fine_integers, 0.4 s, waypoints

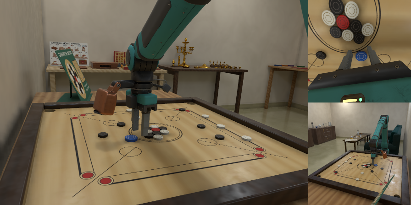R 783 9 30, 0 0 -100, -96 -27 0, 45. Base. Camera 107 215 289, 91 -34 -23, -33 -94 5
78295,936,3016,-25032,18977,18,4491,0,0,0

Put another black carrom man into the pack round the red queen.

81276,10017,3576,-23238,21181,20,4491,-21,0,-1
